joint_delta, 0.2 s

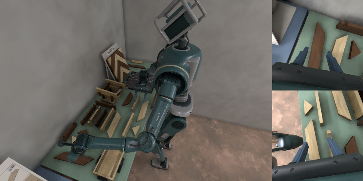R joints 32 19 -71 124 -137 81 -7, 255 77 100, 0 51 -86, 100 3 1, 60. L joints 11 52 4 73 -124 62 -12, 501 579 75, 53 4 -85, 8 -100 0, 57. Torso joints 455. Base. Camera 41 801 837, 24 -73 -64, -95 -31 -2

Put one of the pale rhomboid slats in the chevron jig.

R477514466524472509511500 L501500499499500500499500 B500500500
